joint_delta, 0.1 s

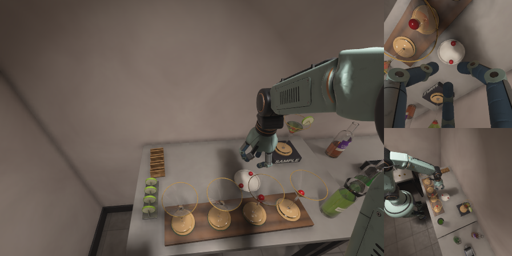R joints 5 11 113 -3 49 -21, 430 -52 253, 5 -6 -100, 95 30 3, 33, tips 0 -25 147, 22 12 147, -21 12 147. Torso joints 311. Base. Camera 53 204 751, 75 -6 -66, -8 -100 0

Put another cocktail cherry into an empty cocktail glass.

R482566471463430532500i500500500m500500500
